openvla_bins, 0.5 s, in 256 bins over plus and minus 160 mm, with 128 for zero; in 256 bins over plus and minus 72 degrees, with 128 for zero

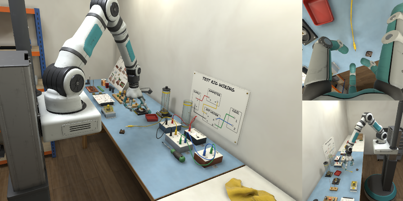R -104 54 1327, 0 91 41, -80 24 -54, 44, tips 0 -30 133, 111 -36 130, 18 24 132, -17 24 133, -113 -36 129. Base. Camera 665, 7 -93 -36

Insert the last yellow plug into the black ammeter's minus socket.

122 174 154 128 127 127 71 128 128 128 128 128 128 128 128 128 128 128 128 128 128 128 128 128 128
